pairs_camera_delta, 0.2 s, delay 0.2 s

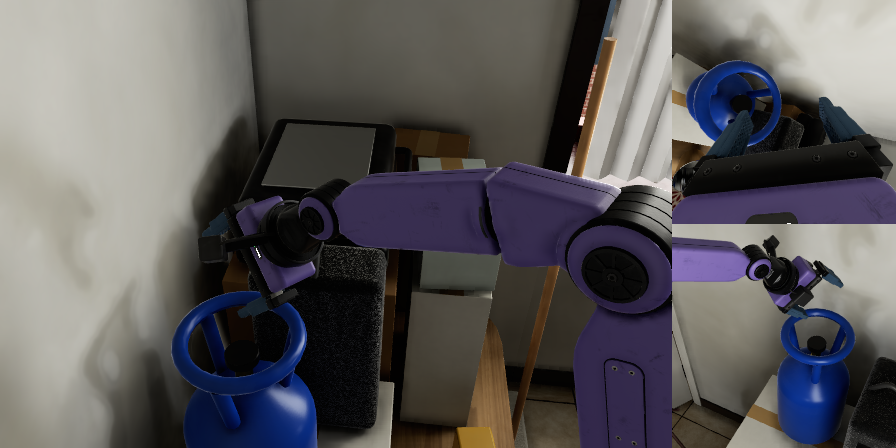R -125 56 743, -55 32 77, -43 -90 6, 94. Camera 1646, 0 -81 -59

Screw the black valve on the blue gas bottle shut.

done
